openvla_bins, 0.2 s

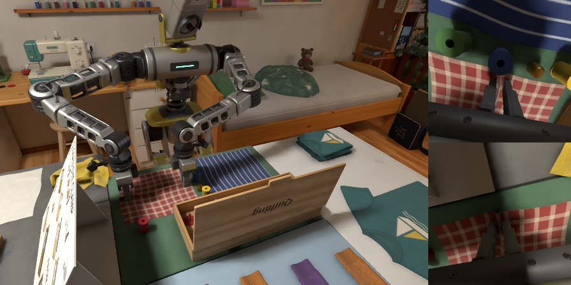R -291 178 895, -3 85 53, -40 -50 77, 13. L -104 142 961, -3 85 53, 40 49 -77, 13. Base. Camera 648, 3 -85 -53

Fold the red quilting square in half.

129 130 127 130 126 127 16 129 129 126 128 128 128 15 128 128 128
